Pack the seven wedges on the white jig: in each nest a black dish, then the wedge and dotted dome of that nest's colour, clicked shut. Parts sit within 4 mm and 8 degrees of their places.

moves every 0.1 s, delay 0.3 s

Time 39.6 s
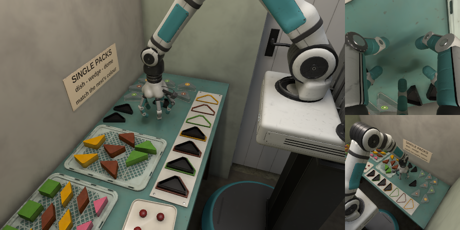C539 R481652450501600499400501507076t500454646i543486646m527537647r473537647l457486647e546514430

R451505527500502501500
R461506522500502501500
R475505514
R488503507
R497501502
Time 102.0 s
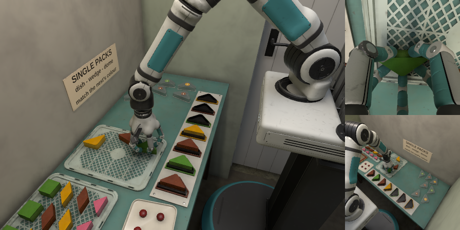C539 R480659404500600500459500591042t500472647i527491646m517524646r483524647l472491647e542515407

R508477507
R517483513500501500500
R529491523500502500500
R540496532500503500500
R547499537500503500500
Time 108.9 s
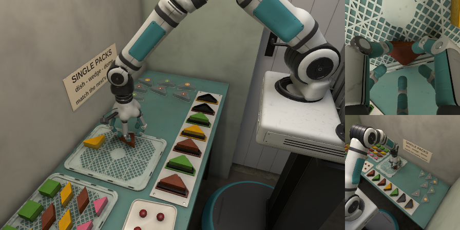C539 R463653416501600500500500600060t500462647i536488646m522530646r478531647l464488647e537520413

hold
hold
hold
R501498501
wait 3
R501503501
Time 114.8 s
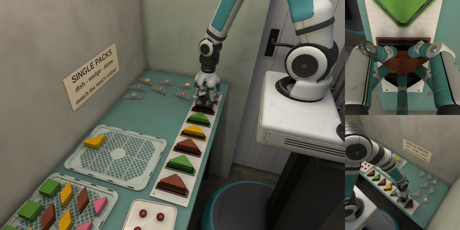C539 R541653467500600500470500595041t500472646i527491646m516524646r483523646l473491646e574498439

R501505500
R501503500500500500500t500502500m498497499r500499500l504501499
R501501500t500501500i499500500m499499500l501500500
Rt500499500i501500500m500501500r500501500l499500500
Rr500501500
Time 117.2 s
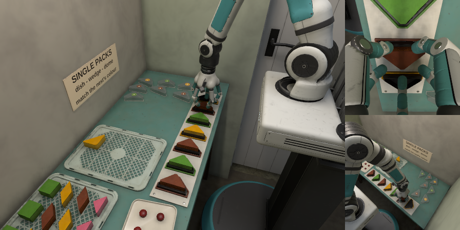C539 R540651466500600500469500595059t500462647i535488647m522530647r478530646l465489647e575497436

R449500473
R445499472499498500500
R444499471499498501500
R445499470500498501500
R445499470500498501500
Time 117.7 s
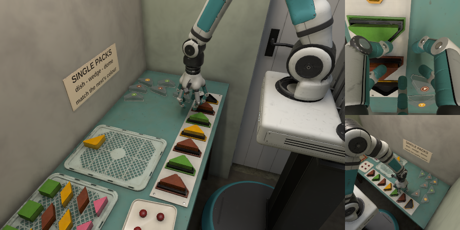C539 R521649457500600501467499594060t500462647i536488647m522531647r478531646l464489647e568499432

R445499471499497501500
R445500472
R445499472499498501500
R445499471500498501500
R445499471500498501500
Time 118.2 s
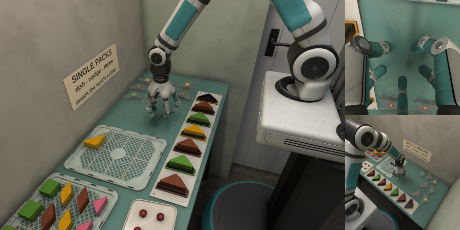C539 R488649439500600500463500593060t500462647i536488647m522531647r478531646l464489647e550509423

R445499471500498501500
R445499471499498501500
R445502472499498501500
R447504473500498501500
R454507476500498501500
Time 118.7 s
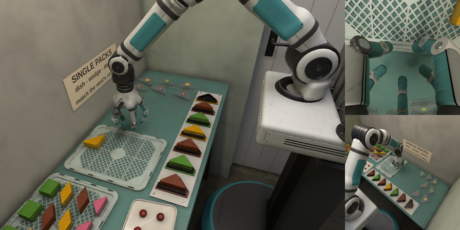C539 R460649425500600501460500591060t500462647i536488647m522531647r478531646l464489647e538520417

R463508481500498501500
R476508488
R489505495
R497502499
hold
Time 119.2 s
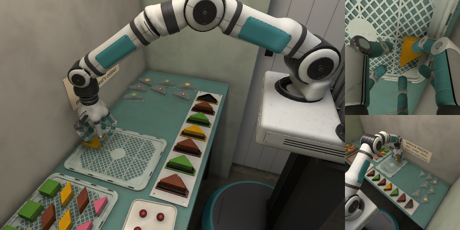C539 R432653410501600500456500590060t500462647i536488647m522531647r478531646l464489647e523545410

hold
hold
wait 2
R501498501
hold
R502498501
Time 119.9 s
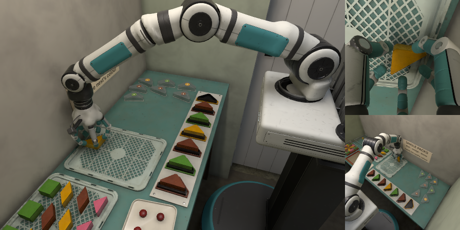C539 R430654409500600500456500590060t500462647i536488647m522531647r478531646l464489647e523547410

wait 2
R501502500
R501506500
R501509501
R501508501
R502507501
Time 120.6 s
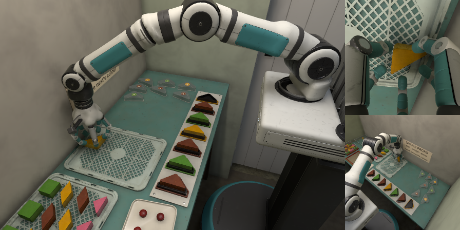C539 R430654409500600500456500590060t500462647i536488647m522531647r478531646l464489647e523547410

R502505500t500502500i498501500m499498500r500499500l502500500
Rt500505500i495502500m497496500r502496500l505501500
Rt500509500i492503500m495493500r505493500l508503500
Rt500510500i490503500m494491500r506492500l510503500
Rt500511500i489503500m493490500r507491500l511504500
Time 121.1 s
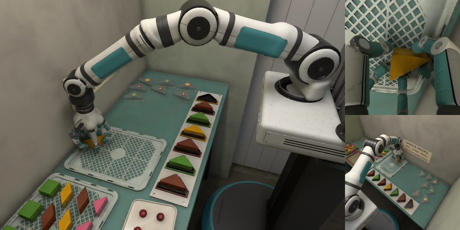C539 R430659409500600500456500590059t500463647i535489647m522530647r478530646l465489647e522550410

Rt500501499i498500499m499498499r501499499l502501499
R501498501t500502498i498501498m498497497r502497498l502501498
R501494501i498501497l502501497
R501486501r501498498
R502478501
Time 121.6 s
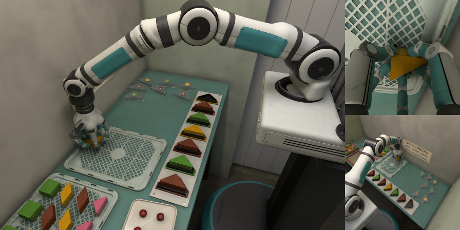C539 R430659409500600500456500590045t500470647i528491647m518524648r482525647l472491648e522550410

R504475502500499500500
R510477506500494500500
R519482512500488500500
R531489521499481500500
R543495529499475499500m499498499
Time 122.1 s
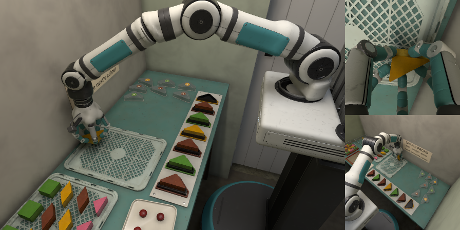C539 R431650410500600500455500589044t500471646i528491646m517524646r482524645l472491646e524542410

R551499534500471499500
R554499536500470500500
R556499537500470500500
R556499537500469500500
R555499536501469499500
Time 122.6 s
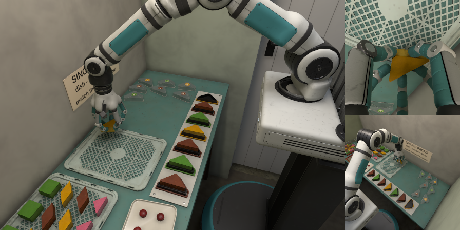C539 R451647424500600500422500562043t500471646i528491646m518524646r482524645l472491646e536522418

R555499536501469499500
R555499536500469499500
R555499537500469500500
R555499537500469500500
R555499536500469499500t500501499
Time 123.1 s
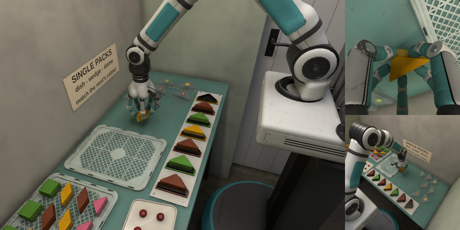C539 R481647443500600500400500510043t500471646i528491646m518524646r482524645l472491646e551509426

R554499536501470499500m498499499
R554500537501470500500
R555500537500469500500
R555499536500469499500
R554501536501469499500m499498500
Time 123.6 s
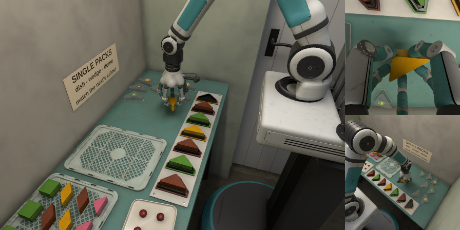C539 R507647461500600500409499459043t500471646i528491646m518524646r482524645l472491646e562502433

R552503535501469499500
R546505530501472500500
R537505525501477500500m499498499
R524505516501485499500
R512504508500492499500
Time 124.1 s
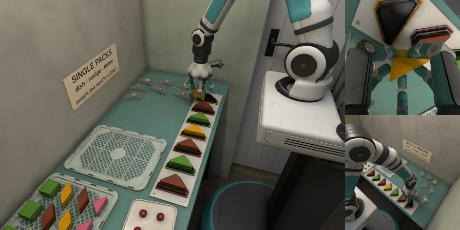C539 R539648482500600499450499413043t500471646i528491646m517524646r482524645l472491646e577499443

R504502503
hold
R500499500501500500500
hold
R501499499
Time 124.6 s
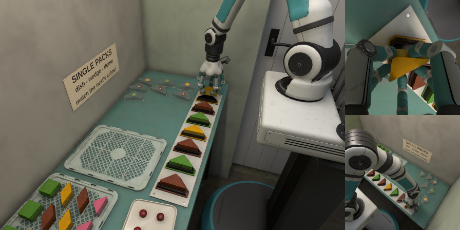C539 R548650488500600499468499405043t500471646i528491646m517524646r482524645l472491646e579500447

hold
R501503500m500498499
R501507500
R501511500
R501512500
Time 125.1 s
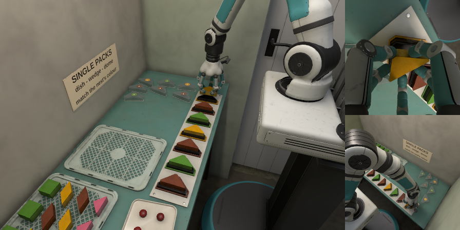C539 R548650488500600500468500405043t500471646i528491646m517524646r482524645l472491646e579500447

R501510499
R500508499
R501505499i498502499
R501503500i499501500
Rm500499500r500499500l501500500
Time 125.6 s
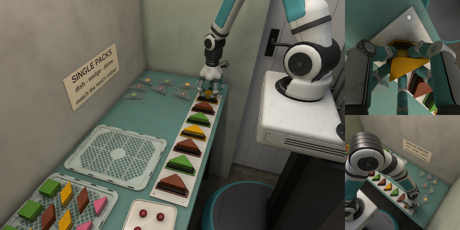C539 R548656488500600500468500405043t500471645i527491646m517524645r482524645l472491646e576502450

Rt500499500i500499500m500501500r500501500l499500500
Ri501500500r499501500
Rt500499500i501500500m501501500r499501500l499500500
Rt500498500i502500500m501501500r499501500l499500500
Rt500497500i503499500m502502500r498503500l497499500
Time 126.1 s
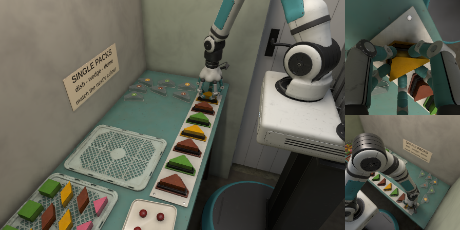C539 R548657488500600500468500405044t500471646i528491646m518525646r482525645l472491646e575504452

Rt500496500i504499500m503503500r497503500l496499500
Rl496499500
Rt500497500i503499500l496499500
Rt500497501i503499501m501502501r499501501
hold
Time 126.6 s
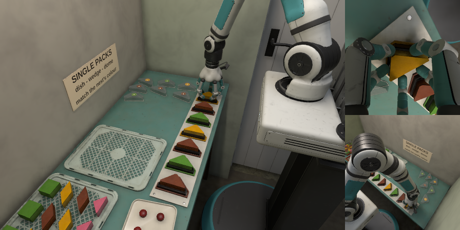C539 R548657488500600500468500405053t500466646i532490646m520528646r479528645l468490646e575504451

R501498500r500501501
R501494500t500499500m501501500r500501500
R501490499i501500500l499499501
R500486499
R499483501500501500500t500498500i502499499m501501500r499502500l498499500
R493484506500505500500t500495500i505498500m503504500r497504500l495498500
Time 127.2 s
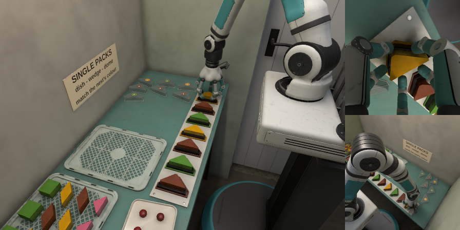C539 R548656488500600500468500405057t500463647i535489647m521530647r478530646l465489646e576503451

R486488511500511500500t500492500i507497500m504506500r495506500l493498500
R474494519500518500500t500494500i506498500
R463498527500524500500
R457500531499528500500
R454499533500529500500m501501500
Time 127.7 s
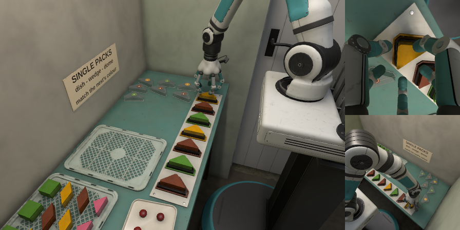C539 R545649490500600500460500408066t500458646i539487647m524533647r476533646l461487647e578500447

R454499534500529500500
R454500533500529501500
R454503533501529501500
R455506532501528501500
R461510528501525500500
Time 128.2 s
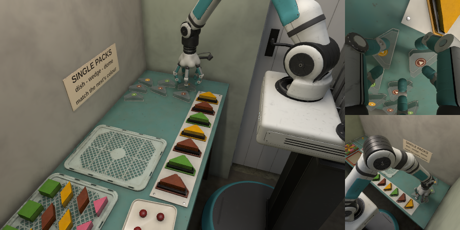C539 R519649509501600499418500443074t500455646i542486647m526536647r473536646l458486647e564514458

R470513523500522500500
R481511514500515501500
R491508507501507501500
R497503502501502501500
hold
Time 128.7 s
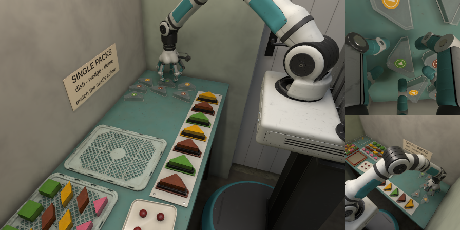C539 R500653523501600499401501484074t500455646i542486647m527536647r473536646l458486647e555528465

hold
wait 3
R500499498
hold
hold
hold
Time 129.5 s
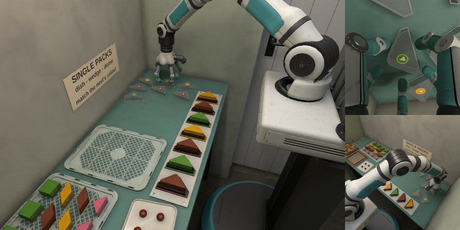C539 R497656525500600500400500490074t500455646i542486647m527536647r473536646l458486647e553531466

R502503499
R502507499
R501509499500501500500
R501509499
R501507499
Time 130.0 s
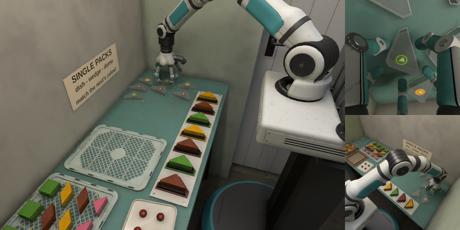C539 R497657524500600500400500490074t500455646i542486647m527536647r473536646l458486647e553532466

R501505499t500501500i499501500m499499500r501499500l502501500
Rt500505500i495502500m497496500r503496500l505502500
Rt500508500i492503500m495493500r505494500l509503500
Rt500510500i490503500m494491500r506492500l510503500
Rt500511500i489503500m493491500r507491500l511503500
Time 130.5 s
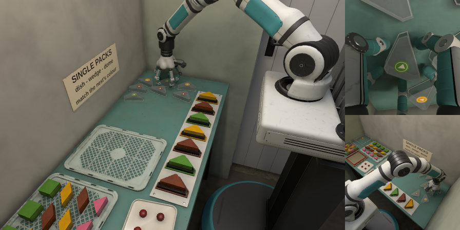C539 R497661524500600500400500491073t500456646i542486647m526536647r474536646l458487647e552534467

Rt500503500i499500500m499499500r501498500l502501499
Rt500503498i494502497m496495497r503496498l507502497
Rt500506496i488504494m493491494r507491495l512504494
R500498500t500508496i486504494m491488494r508489494l515505494
R501492500m492490495r508490495
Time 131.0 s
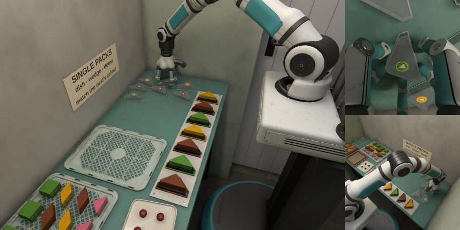C539 R497661524500600500400500491058t500464647i536489647m522530647r478530647l465489647e552534467

R501486499i488503496m492491496l513504495
R501478499
R501474497
R502476489
R503482478
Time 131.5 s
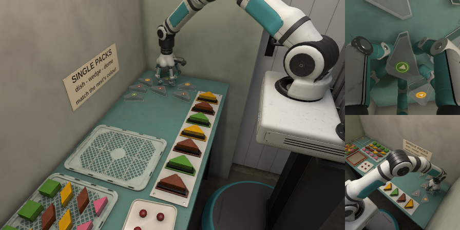C539 R497657524500600500400500491055t500465646i534489646m521528646r479529646l467489646e553533466

R505490462500501500500
R507496449
R508498440500501500500
R508499437500502500500
R508499435
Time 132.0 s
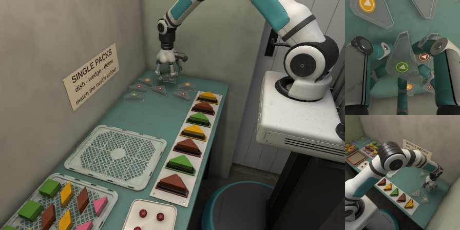C539 R499648509500600500400500492055t500465646i534489646m521528646r479529646l467489646e556519456

R508499435499501500500
R509499436499501500500
R509499436499501500500
R508499436499502500500
R508499436
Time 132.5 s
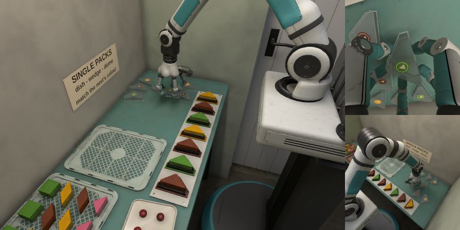C539 R503648474500600501400500494055t500465646i534489646m521528646r479529646l467489646e559507440

R508499436499501500500
R509499436499501500500
R508500437499501500500
R508500437499501500500
R508499436499502500500
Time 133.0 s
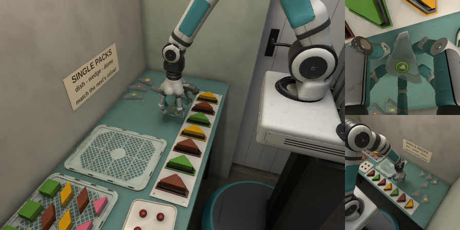C539 R507648439500600500400500497055t500465646i534489646m521528646r479529646l467489646e561500423

R508499436
R508500437499501500500
R508502439499501500500
R507505446499501500500
R505506457499501500500
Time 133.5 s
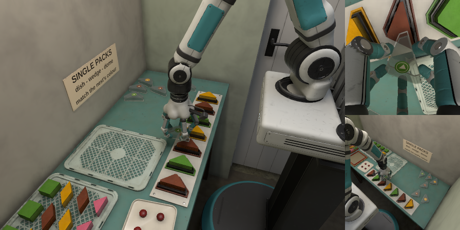C539 R510648408500600501400500499055t500465646i534489646m521528646r479529646l467489646e563498411

R503505473
R502503487
R501501496
R500500499
Ri487502495m491492496r508492496
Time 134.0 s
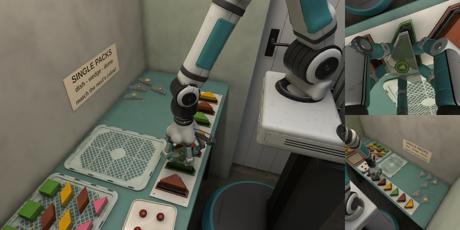C539 R513651385500600501400500501055t500465646i534489646m522528646r479529646l467489646e562500399

hold
hold
hold
R501499502
hold
hold
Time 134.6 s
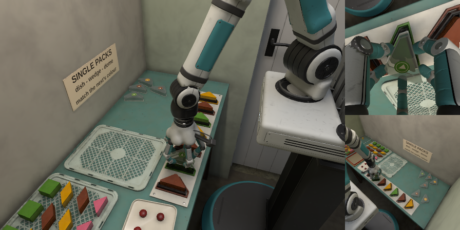C539 R513651384500600500400500501056t500465646i535489646m522529646r479529646l466489646e562500398

hold
R501502500500501500500
R501505500i486501495m490492496r509492496
R501507500500501500500
R501508500
R501507500
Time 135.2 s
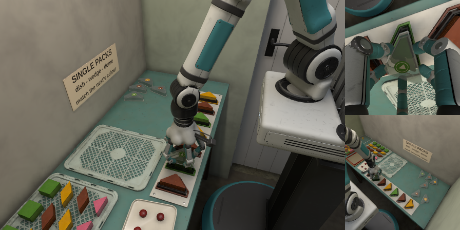C539 R513652384500600500400500502056t500465646i535489646m522529646r479529646l466489646e561500398

R501506500
R502505501
R502505501
R501504501
R501506501
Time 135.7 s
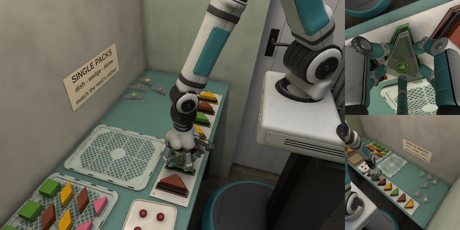C539 R513656384500600500400500503056t500465646i535489646m522529646r479529646l466489646e558503397

R501507501i486500496m489493496
R502507501
Ri487504496m492490496r507491496
hold
hold
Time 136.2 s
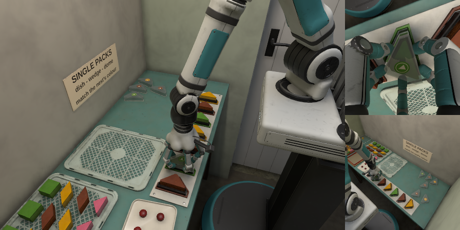C539 R513657384500600500400500503056t500465645i535489645m522529646r479529645l466489646e557503397

R502503501
R502500501t500506499i490502498m493493498r505493498l510503497
R501499501t500502499i497501499m498497499r502498499l504501499
Rt500500499i500500499m500500499r500500499l499500500
Rt500499500i500500499m500500499r500501500
Ri501500500m500501500
Rt500499500m500501500r500501500l499500500
Rt500497500i502499500m501502500r498502500l497499500
Rt500496500i504498500m502504500r497504500l496499500
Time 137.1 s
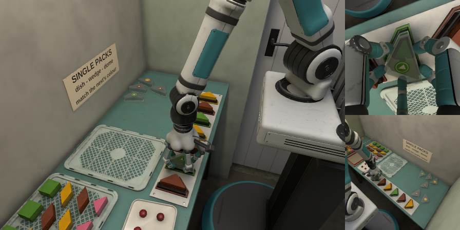C539 R513657384500600500400500503060t500463646i537489646m524530646r477530645l464488646e557503397

Rr498503500
Rt500498500i502499500l497499500
Rt500498501i501499501m500502501r500501501
R502498500t500498501i501499501r499501501
R502497500r499501501
R501494500t500499500
R501491501t500499500r500501500l499500500
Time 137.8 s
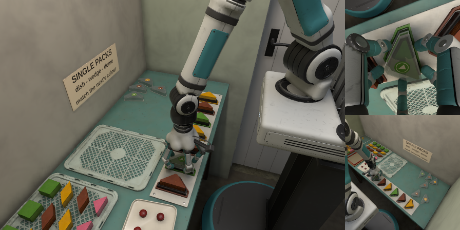C539 R513657384500600500400500503070t500458646i541487646m526535646r475534646l459487646e557503397

R501486501
R500483503t500498500i501499500m501502500r499502500l498499500
R498484510500501500500
R495488520
R491493535500502500500i501500500
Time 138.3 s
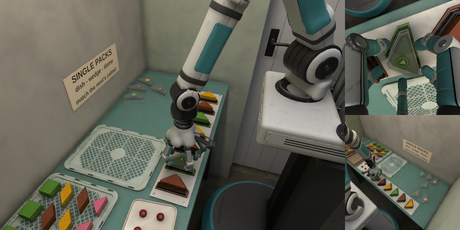C539 R513652384500600500400500503071t500457647i541487647m525535646r474535646l458487646e560501398

R486497547500503500500
R484499555500504500500
R483500559500504500500
R483500561501504500500
R483500561501504500500
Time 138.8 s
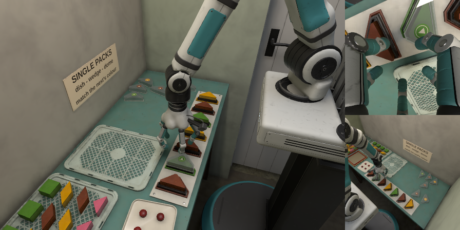C539 R507648404500600499400500507075t500455647i543486647m526537647r474536646l457486646e561499408

R483499560501503501500
R483499560501503501500
R484499560501504500500
R483500560501504500500
R483500560501504500500
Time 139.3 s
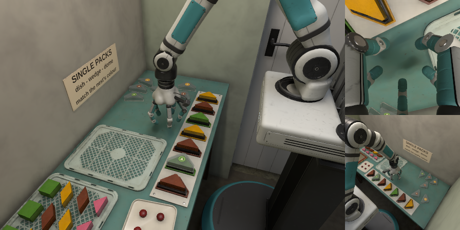C539 R497648437500600499401500514075t500455647i543486647m526537647r474536646l457486646e556504423

R483499560501504500500
R483499560501503500500
R483499560500503501500
R483499560500504501500
R483499560501504500500
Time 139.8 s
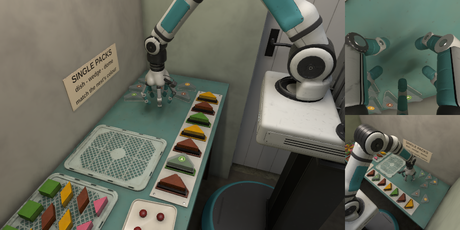C539 R487648469501600500402501521075t500455647i543486647m526537647r474537646l457486646e551512438

R483500559501504500500
R483500559501504501500
R483503559501503501500
R483507557501503500500
R486512550501503500500
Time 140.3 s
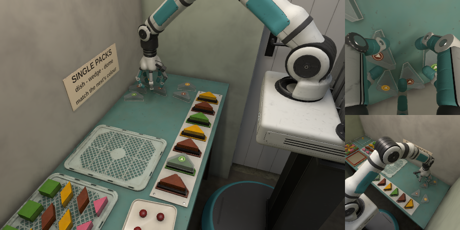C539 R478648502500600499404500528075t500455647i543486647m526537647r474537646l457486646e546527454

R489514540501503501500
R493512525
R496508512501501501500
R499503504
hold
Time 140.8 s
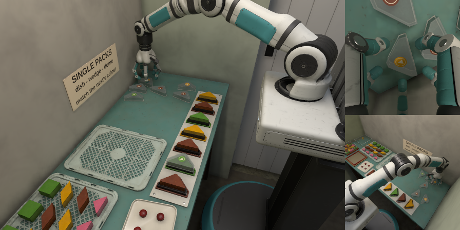C539 R471655526500600500405501532075t500455647i543486647m526537647r474537646l457486646e542550466

R500499499
R500499499500500500500
hold
R501499499
hold
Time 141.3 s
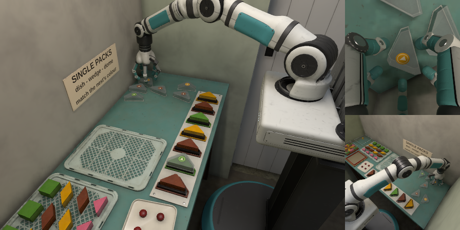C539 R470656527500600500406500533075t500455647i543486647m526537647r474537646l457486646e542552466

R501502498
R501506498
R501509498500501500500
R500509499
R501507499
R501504499t500502500i498500500m499499500r501499500l501500500
